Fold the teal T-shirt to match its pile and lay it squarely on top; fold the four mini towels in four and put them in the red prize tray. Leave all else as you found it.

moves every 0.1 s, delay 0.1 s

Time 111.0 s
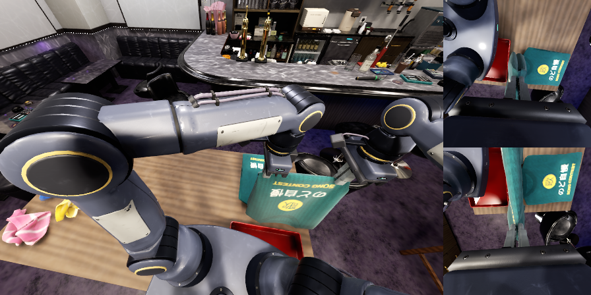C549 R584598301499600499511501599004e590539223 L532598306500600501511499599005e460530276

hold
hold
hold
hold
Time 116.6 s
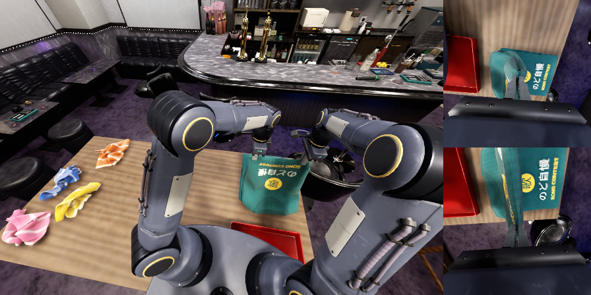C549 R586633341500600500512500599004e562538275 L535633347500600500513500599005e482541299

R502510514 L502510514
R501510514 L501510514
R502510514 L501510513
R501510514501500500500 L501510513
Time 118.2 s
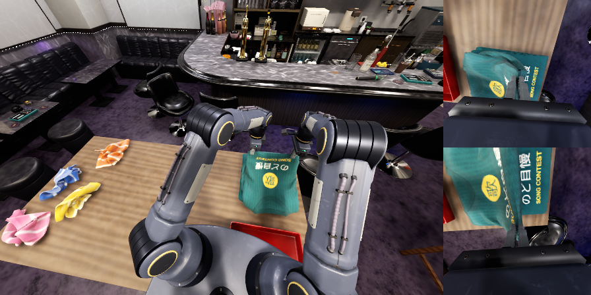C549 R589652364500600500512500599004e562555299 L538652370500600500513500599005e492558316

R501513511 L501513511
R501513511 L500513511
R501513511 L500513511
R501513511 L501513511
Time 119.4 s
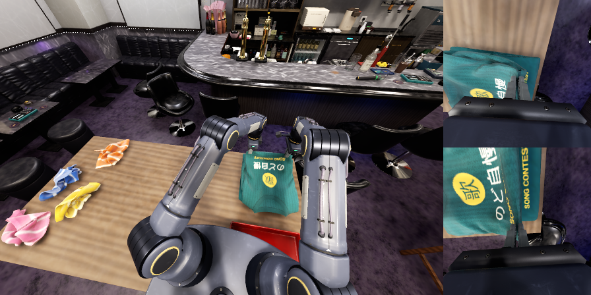C549 R591669377500600500513500599004e565573311 L540669383500600500513500599005e497575326

hold
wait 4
R500501501 L499501501
R500504503 L499504503
R500507506 L499507506
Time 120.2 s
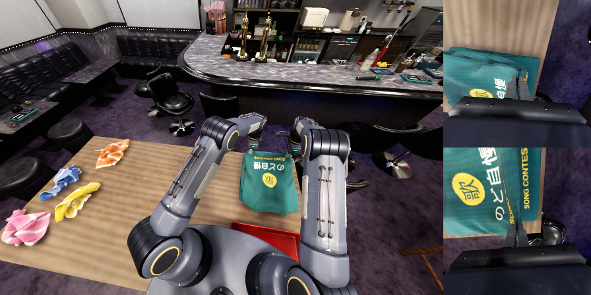C549 R591669377500600500513500599004e565573312 L540669383500600500513500599005e497576326

R499509508500500500500 L499509508
R499510508 L499510509
R499510508 L498510509
R500510508 L498509509
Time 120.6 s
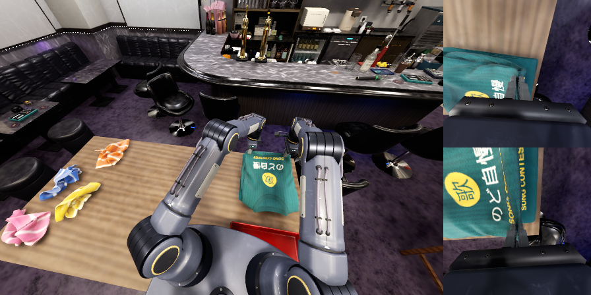C549 R591673380500600500513500599004e566578314 L540673387500600500513500599005e498581328

R499510509 L499509508
R499510509 L499511508
R499510508 L499511508
R500510508 L499510508501500500500
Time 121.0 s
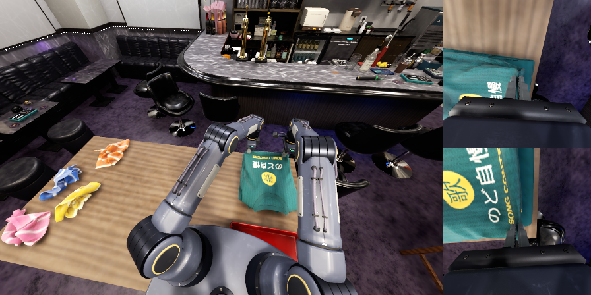C549 R591677384500600500513500599004e567585317 L540677390500600500513500599005e498587331

R500510508501500500500 L499509508
R499510508 L499510509
R499510508 L499511509501500500500
R499511508501500500500 L499511508
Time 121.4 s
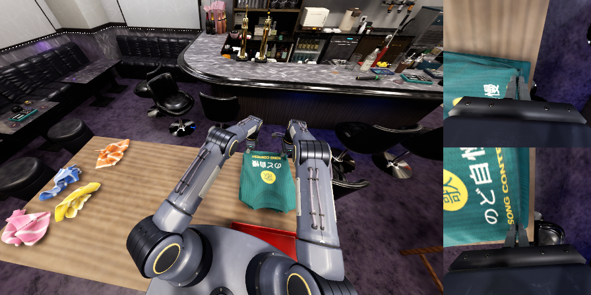C549 R591682388500600500513500599004e568592319 L540682394500600500513500599005e499594333

R501511508502500499500 L499511508502500500500
R501510508503500499500 L500510509503499499500
R500509508503500500500 L500509508503500499500
R500508507503500500500 L500508506503500500500
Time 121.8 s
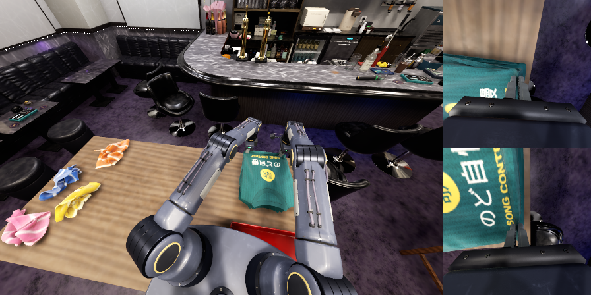C549 R591686391500600502513498599004e568599320 L540686398500600502513498599005e499601334

R500506505 L500506505502500500500
R500503503 L500503502
hold
L499500499
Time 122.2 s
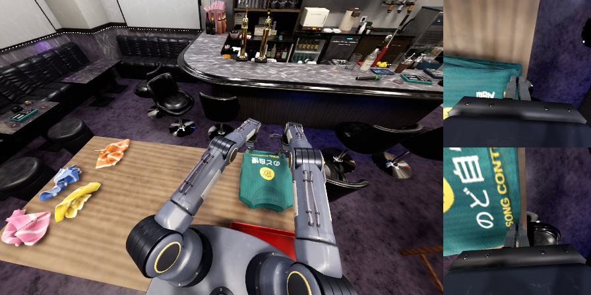C549 R591689394500600504513496599004e569603321 L540689401501600505513495599005e499605335

hold
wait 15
R499498499502500499514 L499500499501500500513
R499497499502500499526 L499499500501500500525
R500496501502500499500 L499497501502500500500
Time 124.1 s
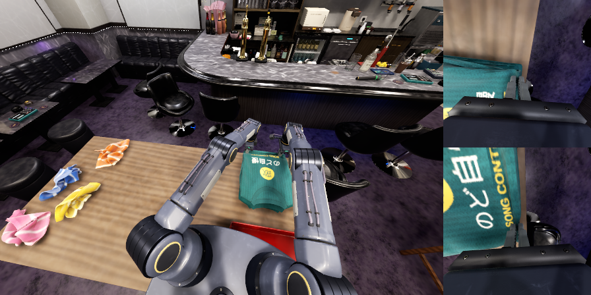C549 R591689394501600505513495599004e569603321 L540689400501600505513495599005e499605335

R501497503502500499531 L499496503503499500530
R501496505504500499500 L500496505504499499500
R500494505505500500500 L500496505504500499500
R499493504504500500500 L500495504504500499500
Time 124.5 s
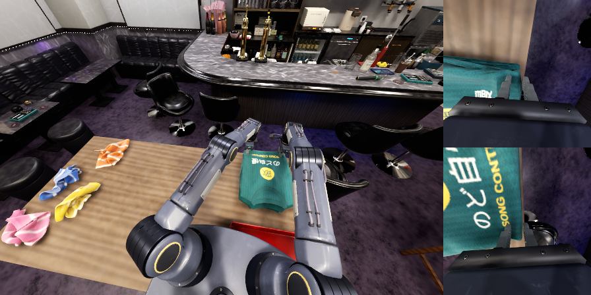C549 R592688395502600508513492599032e569601320 L540688402501600508512492599032e499603334

R499493504503500500500 L500493504504500500500
R500492503503500499500 L500491503503500500500
R500488502 L500487503
R499482500 L499482501501500499500
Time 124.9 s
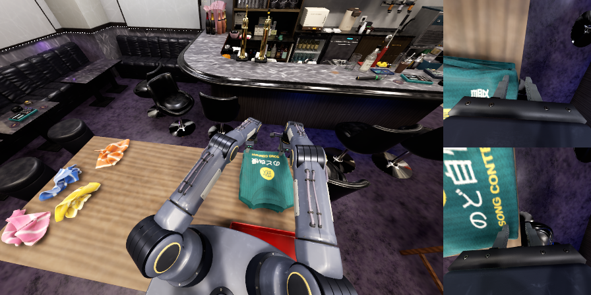C549 R592686397502599513513487598035e569598320 L541686404501599513512487598035e500601334

R499476498e496489498 L498477498
R498470492e494478496 L498470491500500500500
R497466485499500500500 L497466485498500501500
R496465477497500501500 L497465477497500501500
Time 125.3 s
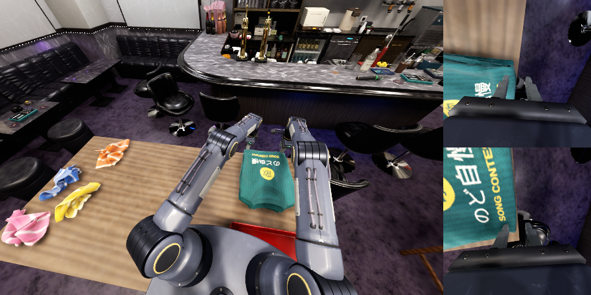C549 R592677397502599514513486598035e567591318 L540677403502599514512486598035e499593332

R496468471495500501500 L495468471495500501500
R496474467494500501500 L495473466494500500500
R495479464493500500500 L495479464493500501500
R495488466493500500500 L495489467494500501500
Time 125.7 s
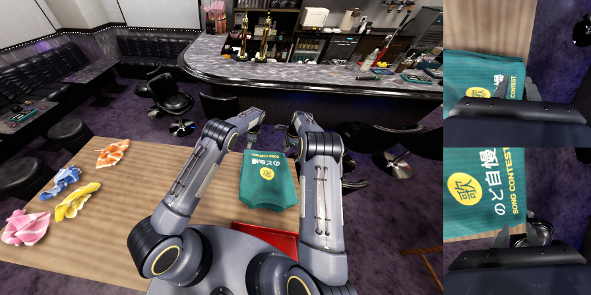C549 R590664387501600509513491599035e565576313 L539664393501600508512492599035e497578327

R495495473494500501500 L496495473494500501500
R498500484 L497499484
R499500494
hold
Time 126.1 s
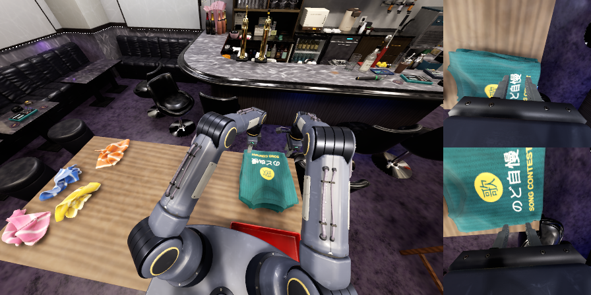C549 R589661376500600501513499599035e564568309 L538661383500600500512500599035e495571324

hold
hold
B498504500
B496510501
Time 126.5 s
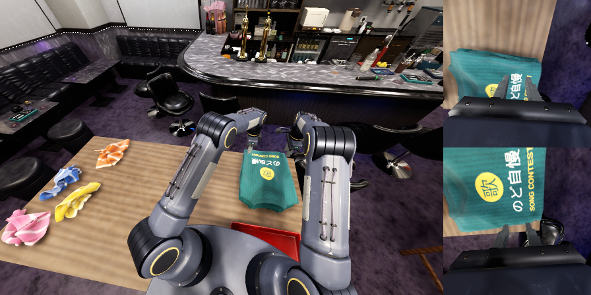C549 R589661376500600501513499599035e564568309 L538662383500600500512500599035e495571324

B492518502
B488525504
B485532504
B482539505
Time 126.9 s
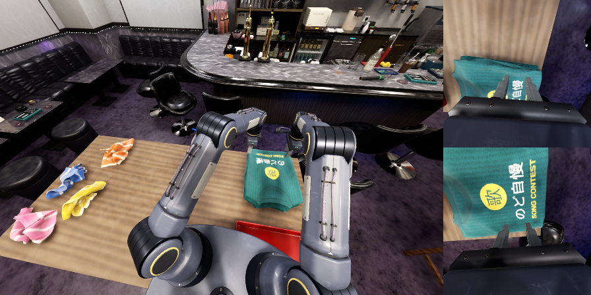C549 R588662376500600501513499599035e565568309 L537662382500600500512500599035e496571324

B480545505
B477552507
B475556507
B472559508
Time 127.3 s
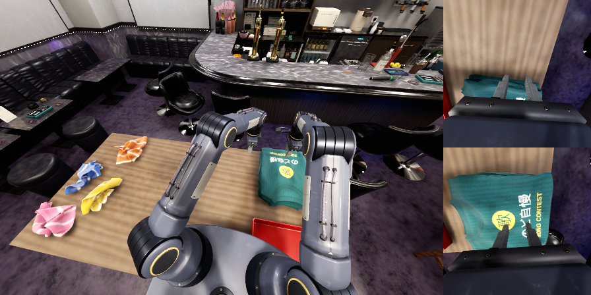C549 R589661376500600501513499599035e567568309 L537662383500600500512500599035e498571324

B471563508
B470566508
B469569509
B468569509
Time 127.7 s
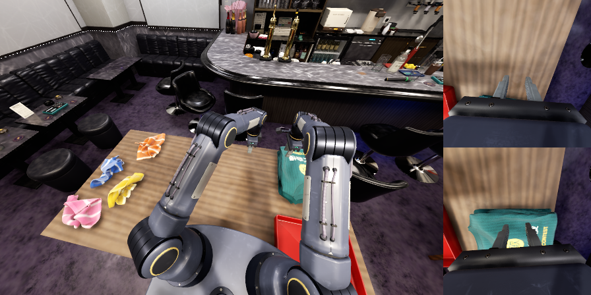C549 R589661376500600501513499599035e568568309 L538662382500600500512500599035e499571325

B468569509
B468568508
B469566509
B470566508
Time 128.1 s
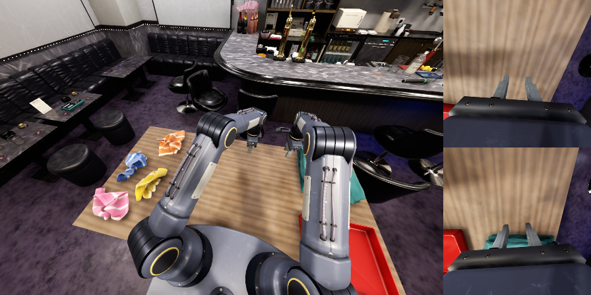C549 R589661376500600501513499599035e568568309 L538662383500600500512500599035e499571325

B472562508
B474558507
B475553507
B478547506
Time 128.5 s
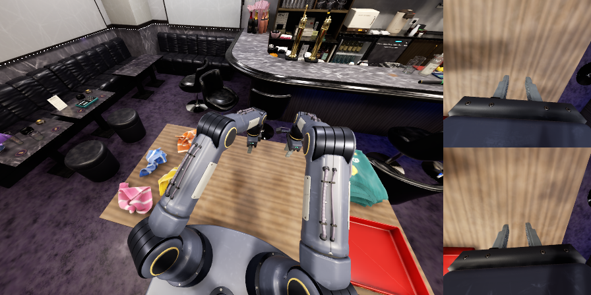C549 R589661376500600501513499599035e568568309 L538662383500600500512500599035e499571325

B481541506
B485535505
B488528504
B490522502
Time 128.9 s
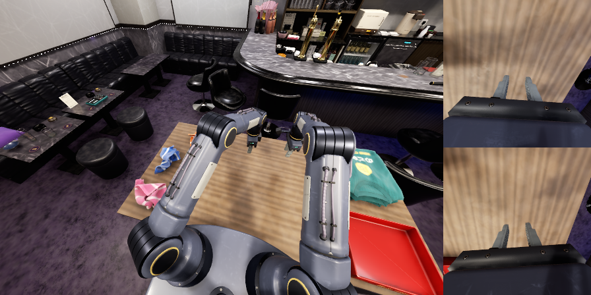C549 R589661376500600501513499599035e566568309 L538662383500600500512500599035e498571325

B494514501
hold
hold
hold
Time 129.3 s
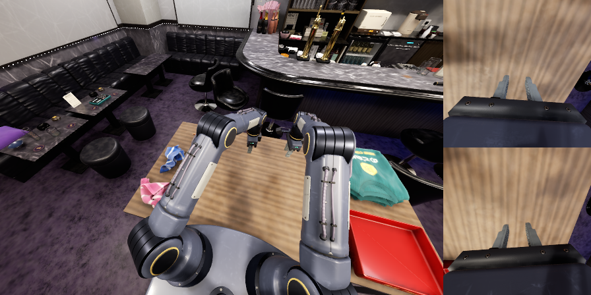C549 R589661376500600501513499599035e565568309 L538662383500600500512500599035e496571324

hold
hold
hold
hold
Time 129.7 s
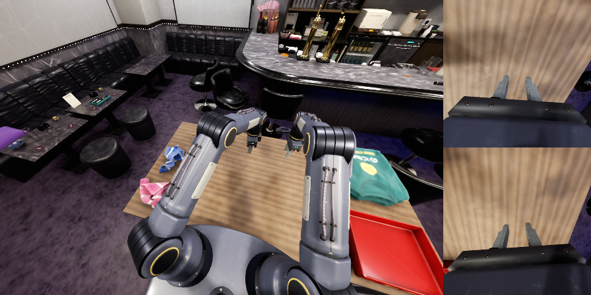C549 R589661376500600501513499599035e564568309 L538662383500600500512500599035e495571324

hold
R499498498 L492499503500501500500
R500497496500501500503 L482499508500503500503
R500496493 L471500514500505500500
R501496490500502500505 L464501518500506500500
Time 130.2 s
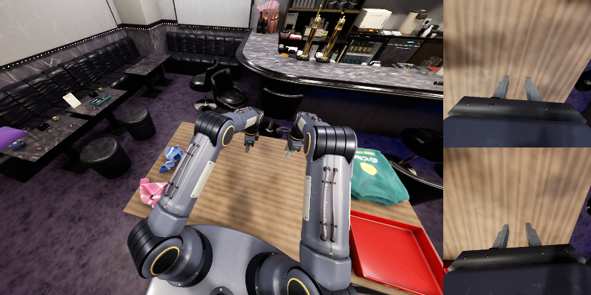C549 R589661375500600501514499599035e564568309 L533662385500600500515500599035e494570325

R501496488500502500500 L460501520500507500500
R502496486500502500500 L459502520500508500505
R503495484500502500500 L460503519500508500500
R504495482500502500504 L460503519500507500500
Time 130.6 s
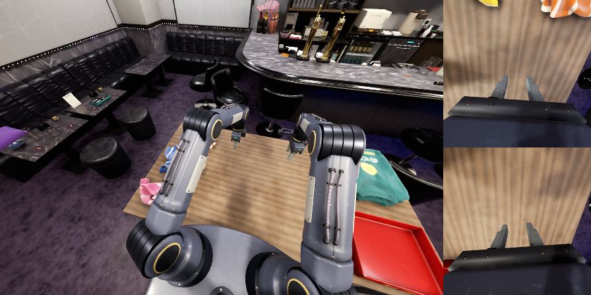C549 R590660370500600501516499599040e564564306 L518663393500600500525500597040e485570329

R505496480499502500500 L461504518501507500500
R506496479499502500500 L459505518501508500503
R506496477500503500500 L459506517500508500500
R507495476500503500505 L459506517500508500500
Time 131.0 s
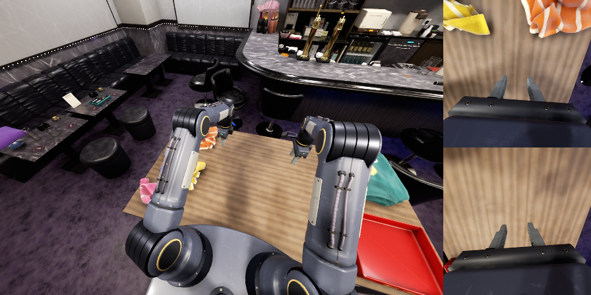C549 R592658363500600500519500598044e565559302 L501665401500600500536500593043e476572334

R507495475500502500500 L460507516500508500500
R507495474500502501500 L460508516500508500500
R506496473501502504500e508488486 L460510515500507500500
R506496472501501508500 L461512515500506500500
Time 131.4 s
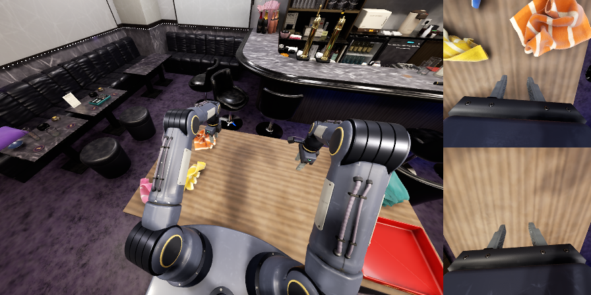C549 R595657353499600501523500597049e567553295 L485668408500600500546500589043e467576338

R507496469502500512500 L462516514501506500500
R508495466503500515500 L463520513501505500500
R508495464504500515500 L465523511500505500500
R508495464504500515500 L466525510500504500500
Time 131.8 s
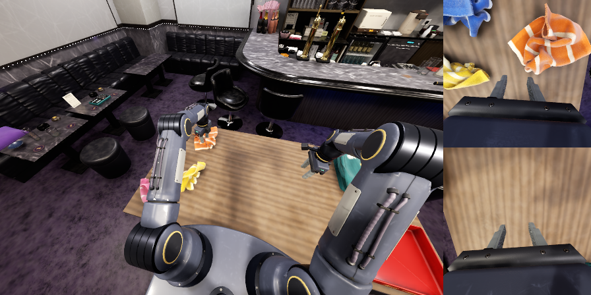C549 R598655340482598504523500597049e576548287 L470675414500600500553500585043e460584342

R507496469503500512500 L473522508500504500500
R506497477502500509500 L481516506
R502498487 L490508503
L496502500501501501500
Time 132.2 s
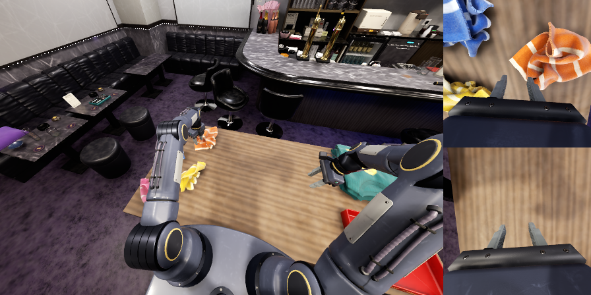C549 R601654329467594508523500597049e586546277 L460684418501600499557500582043e454594345

hold
L500499498500500500500
L500499499
hold
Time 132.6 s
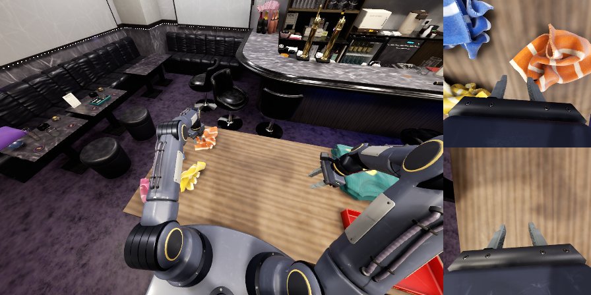C549 R601654329467594508523500597049e586546277 L459684418500600500557500582043e454594346

hold
hold
hold
R501499499
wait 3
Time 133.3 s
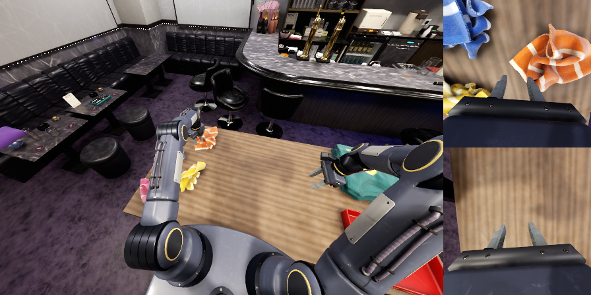C549 R601654329467594508523500597049e586546277 L459684418500600500557500582043e454594346

L498504499501500500500
L496511499502500499500
L494519499503499498500
L492523500504499497497
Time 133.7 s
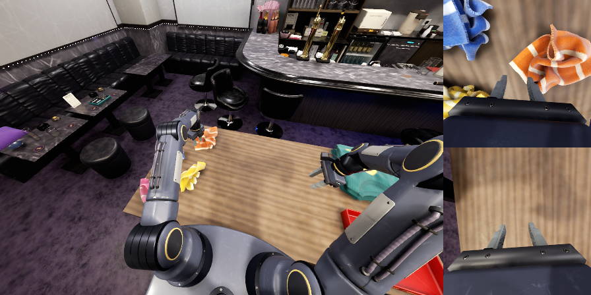C549 R601654329467594508523500597049e586546277 L458687418501600501557498582043e453595346

L491527500504499497500
L492526500504499497500
L494522500504499498500
L495514500503500498500
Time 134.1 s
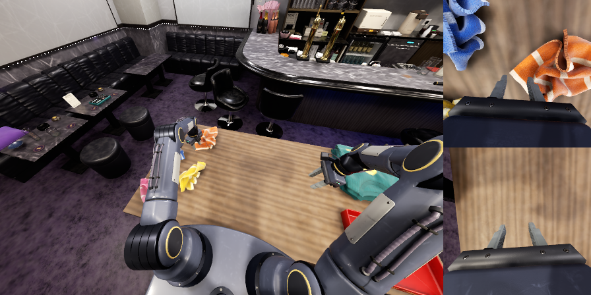C549 R601654329467594508523500597049e587546277 L455698418505600507555492583040e450599346

L497508499502500499500
hold
hold
hold
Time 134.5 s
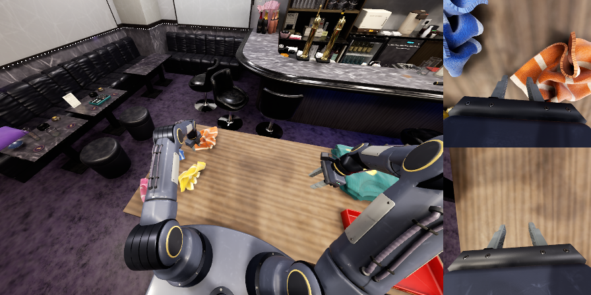C549 R601654329467594508523500597049e587546277 L454701418506599509555489583040e448600347

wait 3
L500500499
L500502500
L500503500
L500502499
L500501499
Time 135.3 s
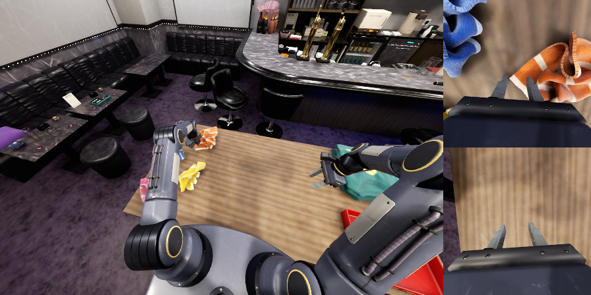C549 R601654329467594508523500597049e587546277 L454702419506599509555489583040e449602347

L500502499
hold
L500502499
L500502499
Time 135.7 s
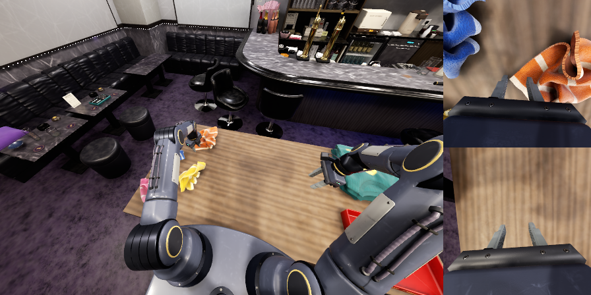C549 R601654329467594508523500597049e587546277 L455703419506599509555489583040e449602347

L500503499500500500494
hold
hold
L499503499500500500490
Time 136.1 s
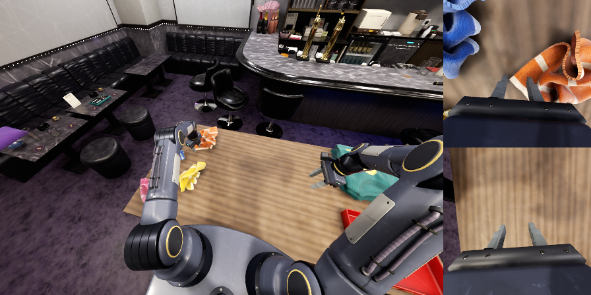C549 R601654329467594508523500597049e586546277 L455703419506599509555489583040e449603347

hold
L501501501
L501501501501500500497
L502501502
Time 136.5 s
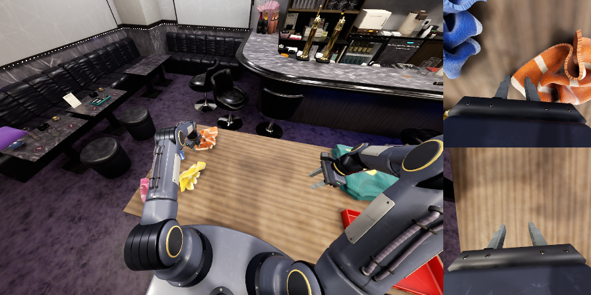C549 R601654329467594508523500597049e587546277 L454703419505600508555490583030e449604347

L502501502501500499492
hold
L501501501500500500496
hold
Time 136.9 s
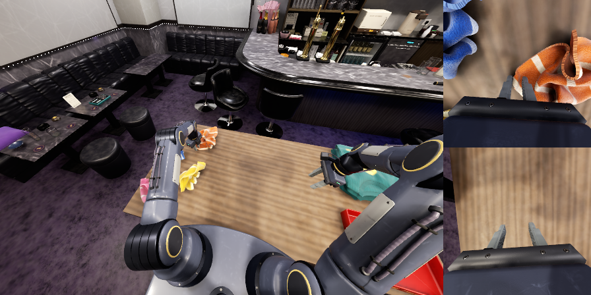C549 R601654329467594508523500597049e587546277 L455703420506599509555489583016e449605347

L502501501500500500494
L502502501
L501502501500500500495
L501502501500500500495
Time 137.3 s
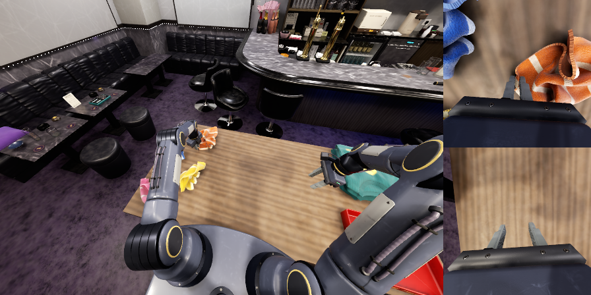C549 R601654329467594508523500597049e587546277 L456703421506599509555489583010e450606347

L501502500
L501502500
L502502500
L502501501500500500490
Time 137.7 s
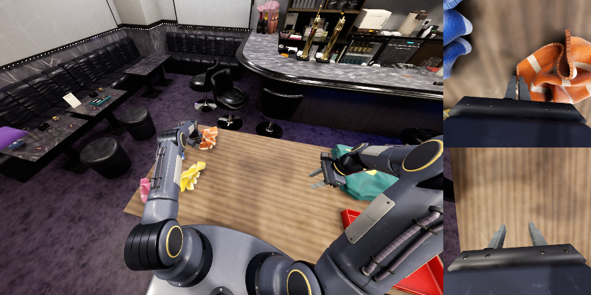C549 R601654329467594508523500597049e587546277 L456703422506599509555489583005e450607348

hold
L501502499
hold
hold
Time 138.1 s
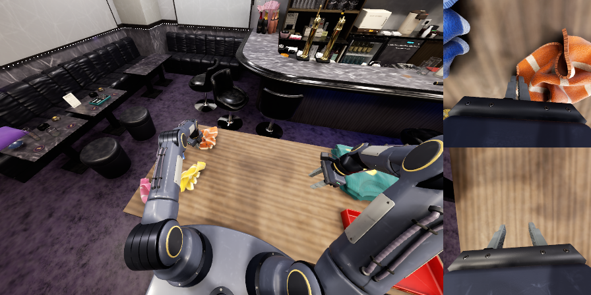C549 R601654329467594508523500597049e586546277 L457703422506599509555489583004e451607348

hold
hold
hold
hold
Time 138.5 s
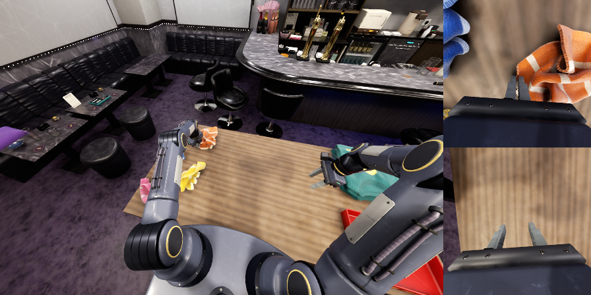C549 R601654329467594508523500597049e587546277 L457703422506599510555489583004e451607348

hold
L502493498499500501500
L504484497497500501500
L506471496496499502500
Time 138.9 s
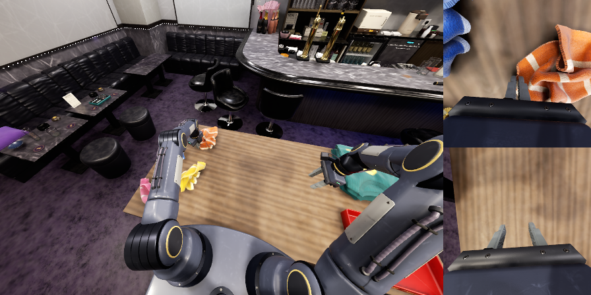C549 R601654329467594508523500597049e587546277 L457702422505599509555490583004e451607347

L506461495496498503500
L508456494495498503500
L508457494495498503500
R500500499 L508458494496498502500
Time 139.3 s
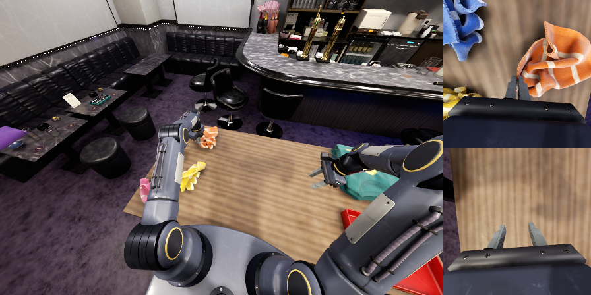C549 R601654329467594508523500597049e586546277 L460687421502600503554497584004e454599347

L508458494497498501500
L508458493499498501500
L507458492500497500500
L506458491500496500500
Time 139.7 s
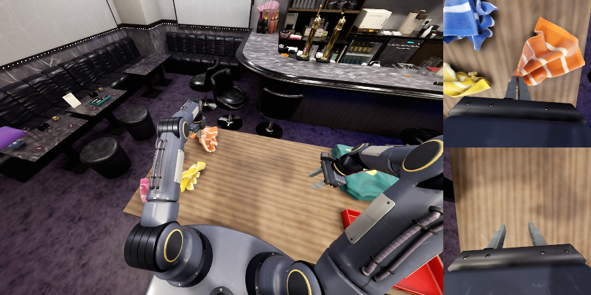C549 R601654329467594508523500597049e587546277 L463670418500600500551500586004e456589344

L506458490499496500500
L506458489499497500500
L507459489499497500500
L507458488500497500500
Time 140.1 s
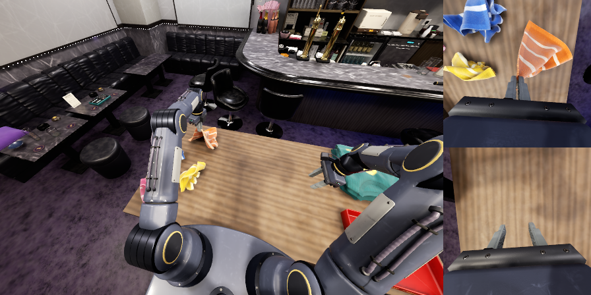C549 R601654329467594508523500597049e586546277 L466653415500600500547500588004e457577340

L508459486500497500500
L508459485500496500500
L509460484499496500500
L510460484500496500500
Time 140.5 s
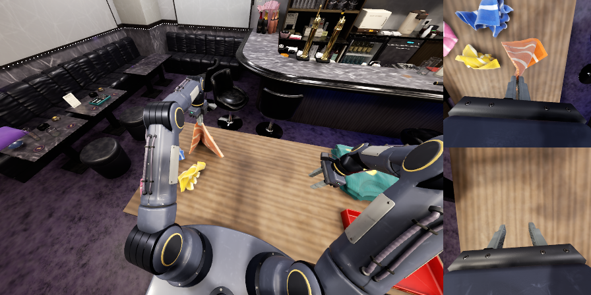C549 R601654329467594508523500597049e587546277 L469637410500600500543500590004e458567334

L512462483500496500500
L514463482500496500500
L516464481499496500500
L517465480500496500500
